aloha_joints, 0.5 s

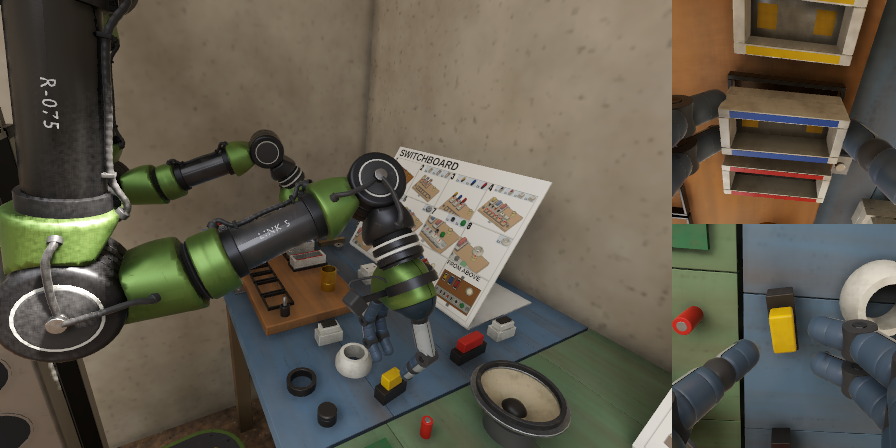R joints 8 -17 127 -39 -97 -112, 346 -325 884, 0 0 -100, -8 100 0, 29, tips 0 -23 146, 12 22 147, -12 23 147. L joints -19 -15 123 -4 -70 -163, 407 101 877, -3 -12 -99, 100 -7 -3, 62, tips 0 39 145, 12 -40 147, -12 -40 147. Torso joints 657. Base. Camera 73 -599 1226, 49 79 -36, 85 -52 3
[-0.324, -0.259, 2.155, -0.074, -1.218, -2.840, 0.49, 0.000, 0.039, 0.145, 0.012, -0.040, 0.147, -0.012, -0.040, 0.147, 0.133, -0.298, 2.210, -0.683, -1.698, -1.953, 0.23, 0.000, -0.023, 0.146, 0.012, 0.022, 0.147, -0.012, 0.023, 0.147, 0.657, 0.000, 0.000, 0.000]

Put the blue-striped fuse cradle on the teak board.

[-0.321, -0.267, 2.131, -0.068, -1.178, -2.851, 0.37, 0.000, 0.015, 0.140, 0.012, -0.017, 0.142, -0.012, -0.017, 0.142, 0.133, -0.298, 2.209, -0.683, -1.698, -1.953, 0.23, 0.000, -0.024, 0.145, 0.012, 0.023, 0.147, -0.012, 0.022, 0.146, 0.657, 0.000, 0.000, 0.000]
